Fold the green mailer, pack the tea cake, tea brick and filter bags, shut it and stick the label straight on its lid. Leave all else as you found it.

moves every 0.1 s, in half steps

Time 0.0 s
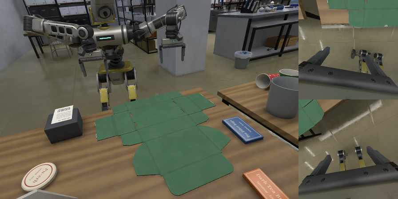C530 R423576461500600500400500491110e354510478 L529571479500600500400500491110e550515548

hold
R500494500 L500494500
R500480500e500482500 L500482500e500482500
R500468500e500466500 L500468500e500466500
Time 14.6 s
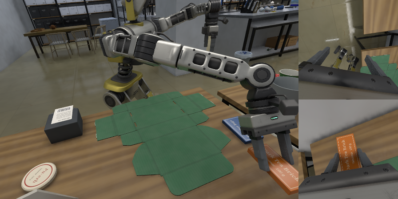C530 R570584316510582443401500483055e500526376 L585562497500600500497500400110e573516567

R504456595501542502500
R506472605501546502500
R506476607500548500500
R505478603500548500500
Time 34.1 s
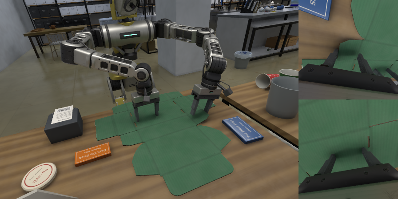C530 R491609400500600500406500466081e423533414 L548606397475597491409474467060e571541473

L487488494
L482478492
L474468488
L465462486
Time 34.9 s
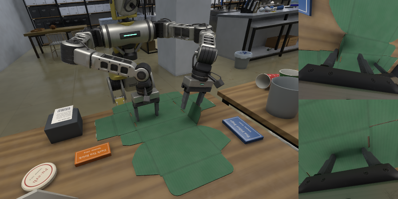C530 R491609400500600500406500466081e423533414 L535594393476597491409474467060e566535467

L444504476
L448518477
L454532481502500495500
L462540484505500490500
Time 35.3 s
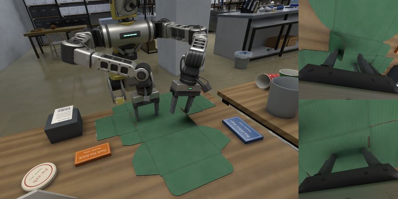C530 R491609400500600500406500466081e423533414 L524597389477597492409476467060e557537462

L472542489505500485500
L484536491505500485500
L493522494505500490500
hold
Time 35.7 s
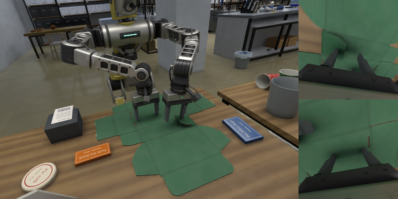C530 R491609400500600500406500466081e423533414 L519603387487599495407486466060e548539457

hold
hold
hold
hold
hold
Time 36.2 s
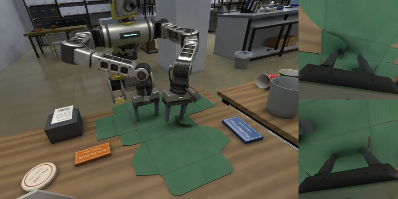C530 R491609400500600500406500466081e423533414 L520603387487599495407486466060e548539457

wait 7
L499504498
L499506498
hold
hold
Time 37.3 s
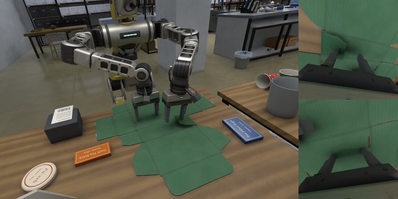C530 R491609400500600500406500466081e423533414 L519604387487599495407486466060e548539457

hold
L514480503
L529460508
L544458513502500495500
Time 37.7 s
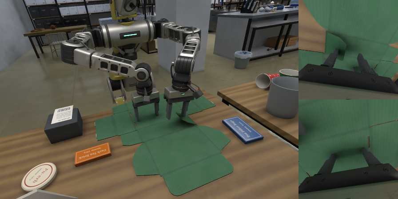C530 R491609400500600500406500466081e423533414 L522599388487599495407486466060e551536458

R501514502500502500500 L551474517505500490500
R498484507499510496500 L560500516501500487500
R496454517496520491500e471466498 L563522513498500484500
R492448524494534483500e452460499 L552526508499500485500e517498511
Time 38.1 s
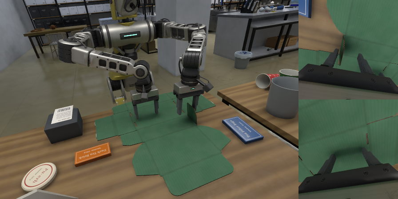C530 R491604402503600498404502473081e420530414 L535598391497600496406495466060e558534462

R488468535492544479500 L536520505498500490500
R486484535490548478500 L520510503
R486488535490548478500
R486488535491548478500 L500502500
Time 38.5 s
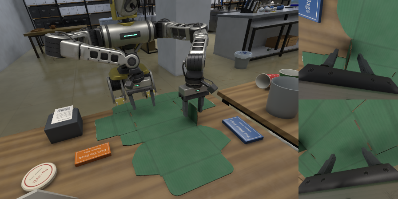C530 R488599408515598489401515501081e409525414 L540601392501600495406499466060e560534463

R486488535491548476500
R486486535489548476500
R484486536490548478500
R483486534491548478500
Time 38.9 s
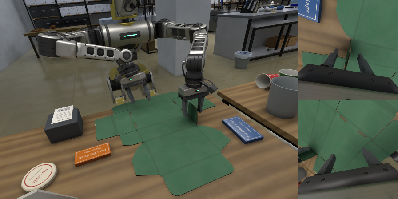C530 R485596416525593474412533533081e403525415 L540601392501600495406499466060e559534463

R483488534491548478500
R483488534490550478500
R481488535490550478500
R481486535490548478500
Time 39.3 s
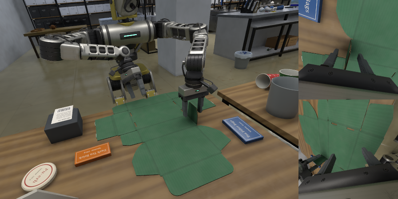C530 R481593425527585455439552560081e405529414 L540601392501600495406499466060e559534463

R481490535491548478500e543520494
R480502538492544479500e556522496
R479518536491538482500e568518498
R487532527494524489500e554522501 L500500500499500498500
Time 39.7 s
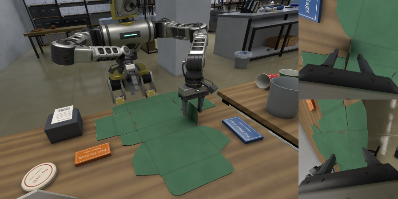C530 R476593433523577441470563571081e416533414 L540601392501600495406499466060e559534463

R493538515499510496500e529526502
R497528508e511520502
Re504506500
hold
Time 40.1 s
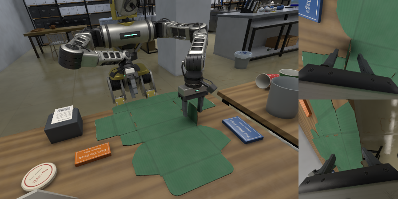C530 R475599435522576439474565572081e420537414 L540601392502600495406500466060e559533463

hold
hold
hold
L501500502
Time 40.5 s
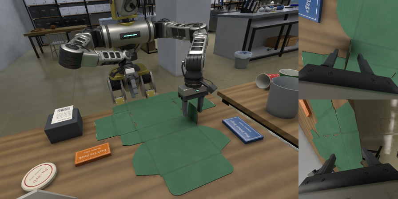C530 R475599435522577440474564572081e420537414 L540601392502600495406500466060e559533463

L501498502
hold
hold
hold
R500502500500500500519 L497500499500500500460
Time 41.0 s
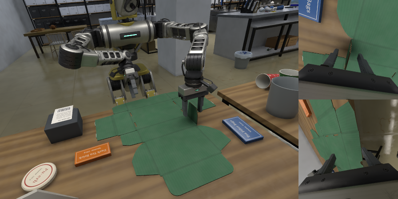C530 R475599435522577440474564572081e420537414 L540600392502600495406500466060e560533463

L497500497500500500460
L499500498500500500460
L500500500500500500479
hold
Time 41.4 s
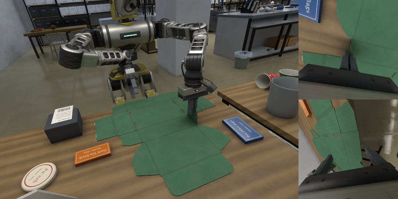C530 R475599435522577440474564572100e420537414 L539600392502600495406500466002e559533463

hold
L500496500503500501500
L501490497505500502500
L501484497507500502500
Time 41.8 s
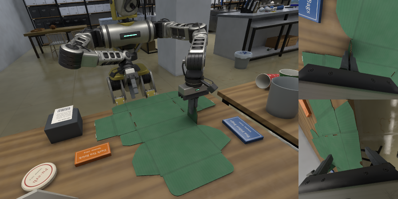C530 R475599435522577440474564572100e420537414 L540599391501600497406500466002e558533462

L501482497508500503500
R502504493 L500482496508500503500
R505506485 L501484497507500502500
R508504476 L499490498504500500500
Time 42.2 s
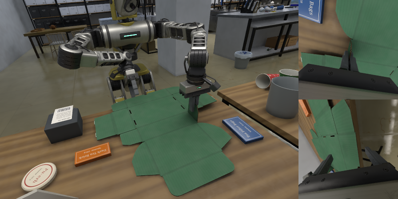C530 R476600433522577440474564572100e419537414 L540595391500600502406500466002e555532460

R511500472
R510498475
R507500480 L499502503
L499504503500500500500
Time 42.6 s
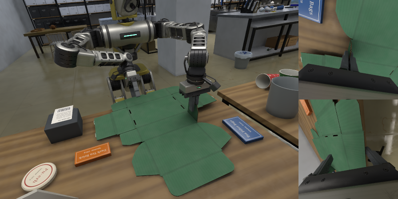C530 R478600428522577440474564572100e416535414 L540596391499600502406500466002e554532460

L501508502498500501500
L501510502497500499500
L501508502497500499500
L499506503
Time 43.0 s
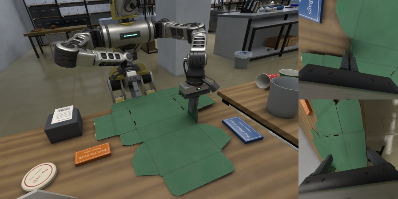C530 R478600428522577440474564572100e416535414 L540597391500600500406500466002e556533461

L500502500
L500500500
hold
L498500501500500500540
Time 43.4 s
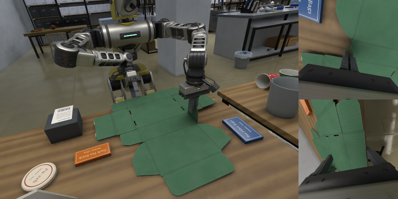C530 R478600428522577440474564572100e416535414 L540598391500600500406500466002e556533461

L500500500500500500540
L500500500500500500540
L500500500500500500539
hold
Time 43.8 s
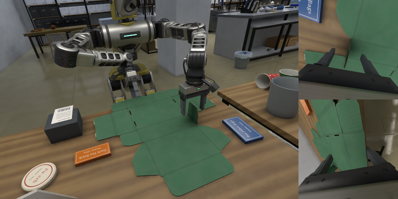C530 R478600428522577440474564572100e416535414 L540598391500600500406500466079e556533461

hold
L498500505
L485504534
L470510563
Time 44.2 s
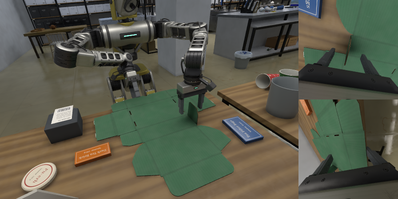C530 R478600428522577440474564572100e416535414 L538598394500600500406500466080e559532463

L453514569
L441518554
L432522528
L432526507
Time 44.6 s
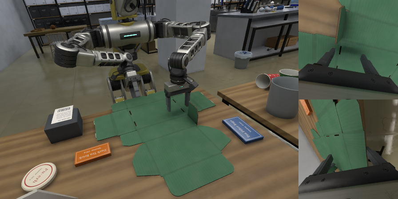C530 R478600428522577440474564572100e416535414 L524602405500600499406500466080e564532466

L448534498
R500498500 L473542497
R501492497 L491538499
R502484495 L497526499
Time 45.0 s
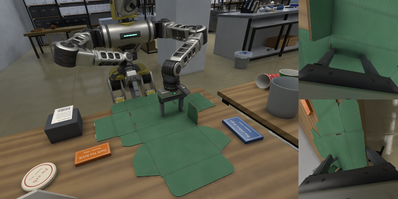C530 R478599428522577440474564572101e416535414 L519608405500600500406500466080e559536463

R505474490 L498524501
R508468482 L498522501
R510466475504500494500
R511466468507502489500
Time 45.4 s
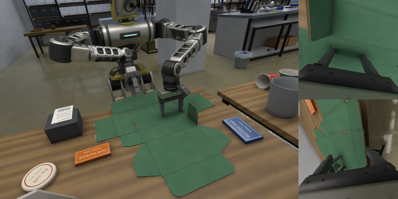C530 R479592425524578442475563573101e412531414 L519609405500600499406500465080e559536462

R511470462510502486500
R512478457513500484500
R512484453515500484500
R513490450516500481500
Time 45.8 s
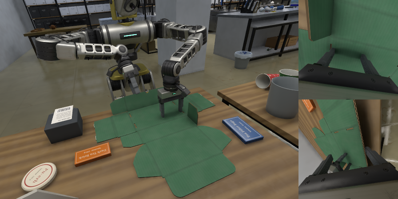C530 R480588418531580449480558579101e400528415 L519609405500600499406500465080e559536462

R514496448516498481500
R514504446513498484500e459506511
R512514448510500486500e473506508
R512520453507500489500
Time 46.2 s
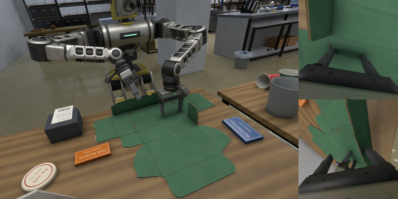C530 R483589407542581459486550585101e391529418 L519609405500600499406500465080e559536462

R512526457503500492500
R511528462502500493500
R509532469
R508534476
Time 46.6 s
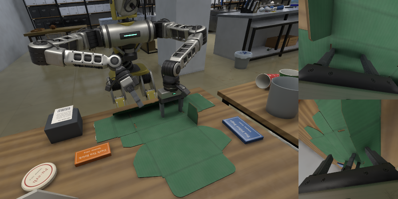C530 R485593401546580461488549586100e390532418 L519609405500600499406500465080e559536462

R506536481
R504544481
R504552481
R503556484
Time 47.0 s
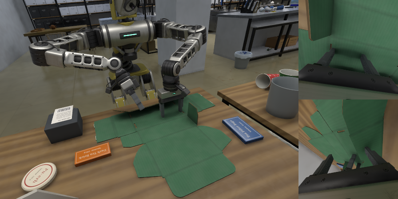C530 R486595400547580462488548587099e391534418 L519609405501600498406500465080e558536462

R501554487
hold
R500550489
hold
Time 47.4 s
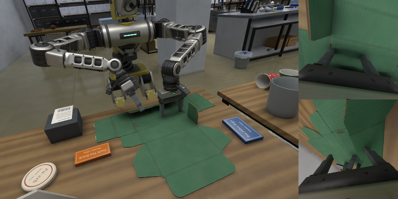C530 R486596399547580463488548587098e391534418 L519609405501600499406500465080e559536462

hold
hold
hold
hold
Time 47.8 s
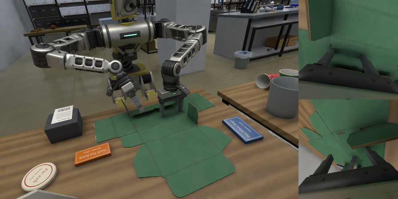C530 R486598399546580462488549587098e391535417 L519609405501600499406500465080e559536462

hold
hold
hold
R495504504498502505500
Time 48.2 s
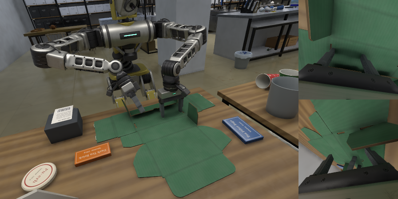C530 R486597399546580461488549587099e391535417 L519609405501600499406500465080e559536462

R492478514498500507500
R490466525499498509500e502468499 Le500510500
R489464532500498511500
R491470538502498512500
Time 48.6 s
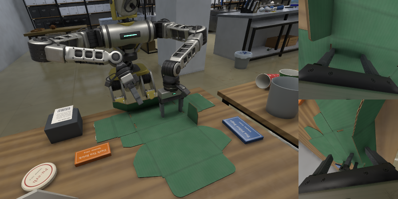C530 R484590405541583462484547587100e392530417 L519609405500600499406500465080e559536462

R490478542505494513500
R484488553503478520500
R479494564500462528500
R477498564496454529500
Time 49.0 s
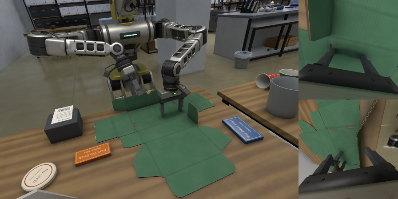C530 R481587415534589469465542583100e393524417 L519609405500600499406500465080e559536462

R477500558495452527500
R476500543497450525500e501472504
R475502531496448523500
R476504522494448519500
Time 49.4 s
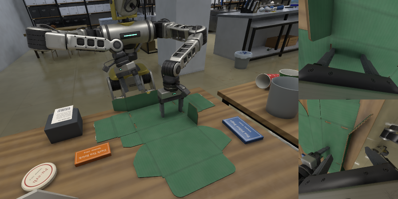C530 R475587426526594478426534558100e394519418 L519609405500600499406500465080e559536462

R476504516496448517500
R476502511496446517500
R476504511496446517500
R476506511496446517500
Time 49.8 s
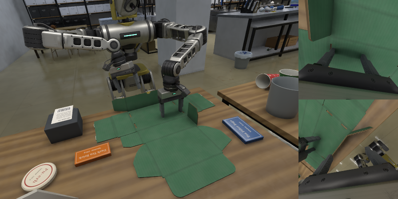C530 R470587430522596484406525522100e390518419 L519609405500600499406500465080e559536462

R476504509495450515500
R484502504497470510500
R496502500500490504500
hold
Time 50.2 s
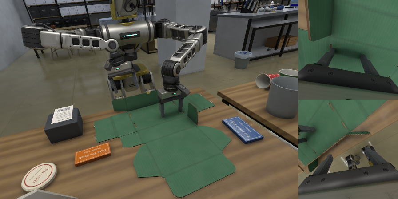C530 R467587431519597486402520503100e389517420 L519609405500600499406500465080e559536462

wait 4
R501502497
hold
hold
R484512497499482509460
R469524497498464518460e494498502
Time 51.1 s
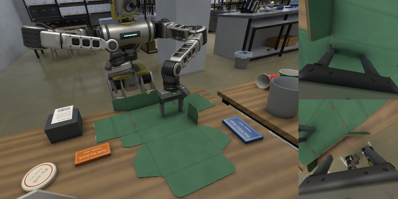C530 R466588431517598487402517499092e389518420 L519609405500600499406500465080e559536462

R463528497497458520460e494498502
R462530495497460520460e492502501
R461540493499466515460e486514503
R466548489503474507477
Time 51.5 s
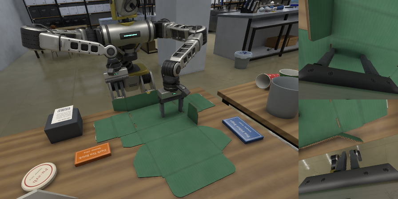C530 R458595430508599489405504470012e387519421 L519609405500600499406500465080e559536462

R476546488503484501500
R485538484504494499500
R495524464506500500500
R500512444509500501500
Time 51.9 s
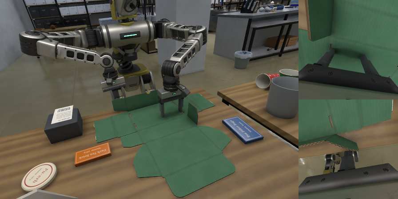C530 R454603427508599492407505463000e382523422 L519609405500600499406500465080e559536462

R499502434
R499498434
R505496440
R515496449
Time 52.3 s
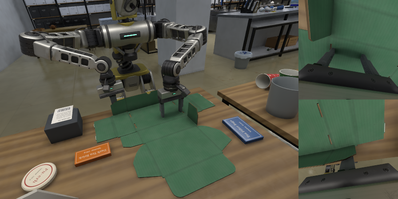C530 R454603412508600495407506463000e382524422 L519609405500600499406500465080e559536462

R526496456e534492487
R538496460
R548496469
R552498480
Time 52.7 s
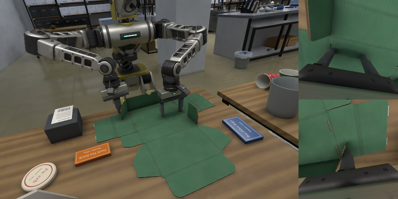C530 R461602404507600495407505463000e390523419 L519609405500600499406500465080e559537462

R553504493
R550510502
R545514511
R541516517
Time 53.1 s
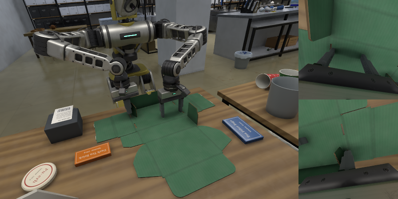C530 R472603404507600495407505463000e401524416 L519609405500600499406500465080e559537462

R535518523
R530518529
R521516533
R513514529
